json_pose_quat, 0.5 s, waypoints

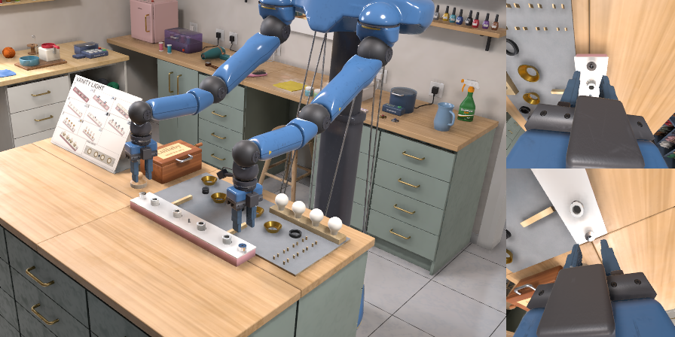R 728 -231 112, 3 1 -100, 97 -24 3, 38. L 728 225 119, 0 1 -100, 98 -19 -1, 38. Base. Camera 1858 1199 999, -69 -58 -43, -66 75 4
{"right": {"position": [0.728, -0.231, 0.112], "rotation": [0.003, 0.786, 0.618, 0.016], "gripper": 0.038}, "left": {"position": [0.728, 0.225, 0.119], "rotation": [0.005, -0.772, -0.636, -0.002], "gripper": 0.038}, "base": [0.000, 0.000, 0.000]}

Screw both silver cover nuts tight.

{"right": {"position": [0.729, -0.230, 0.127], "rotation": [0.001, 0.710, 0.704, 0.000]}, "left": {"position": [0.729, 0.225, 0.127], "rotation": [0.003, -0.711, -0.703, -0.001]}}
